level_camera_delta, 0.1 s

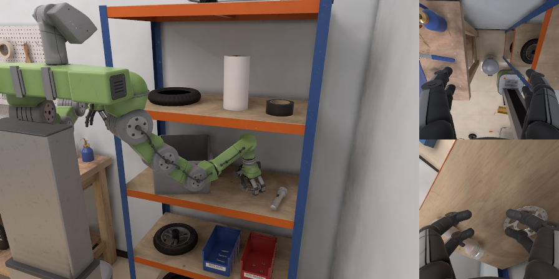R 205 689 1215, 16 98 10, -44 -2 90, 56, tips 18 -36 136, 18 36 136, -18 36 136, -18 -36 136. L -629 488 1597, 0 100 0, 94 0 -33, 126, tips 18 74 147, 18 -74 147, -18 -74 147, -18 74 147. Camera 737, 0 34 94, 100 0 0

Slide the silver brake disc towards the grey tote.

R491501554501505495501t500500500i500500500m500500500r500500500 L500500500
